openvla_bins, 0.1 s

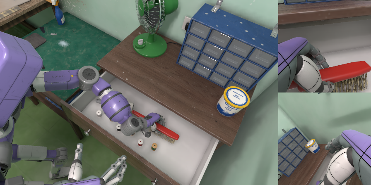R -98 159 486, 20 -50 84, 96 27 -7, 96, tips 15 -12 123, 21 106 124, 4 106 125, -13 107 122. L 113 186 995, 46 60 65, -49 79 -38, 30, tips 16 -24 124, 21 -69 125, 4 -69 125, -12 -68 122. Camera 982, 7 -56 -83

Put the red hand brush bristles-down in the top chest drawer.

128 128 128 128 128 128 255 128 128 128 128 128 128 128 128 128 128 128 128 128 129 130 128 128 128 41 128 128 128 128 128 128 128 128 128 128 128 128
